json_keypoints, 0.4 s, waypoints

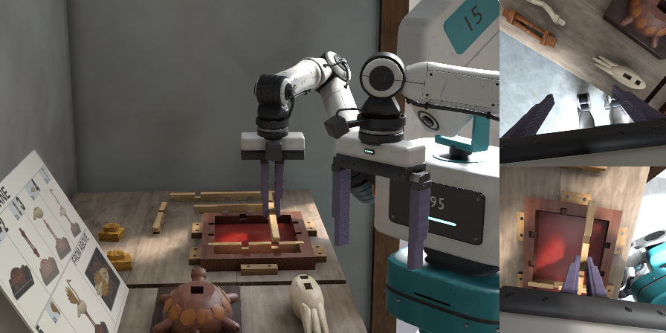R 204 -366 846, -3 -5 -100, -76 65 -1, 13. L 429 98 937, 0 0 -100, 0 -100 0, 128. Base. Camera 1332 816 1342, -65 -72 -24, -74 67 -1
{"right": {"points": [207.2, -359.4, 966.0, 216.3, -376.2, 846.4, 191.3, -354.9, 846.0]}, "left": {"points": [428.9, 98.2, 1056.6, 429.0, 24.1, 936.6, 429.0, 172.1, 936.5]}, "base": [0.0, 0.0, 0.000]}

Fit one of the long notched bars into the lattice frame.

{"right": {"points": [207.0, -352.2, 957.5, 210.4, -363.0, 837.6, 195.1, -350.1, 837.7]}, "left": {"points": [429.1, 98.4, 1055.9, 429.2, 24.3, 936.0, 429.2, 172.3, 935.9]}, "base": [-0.1, 0.0, 0.000]}
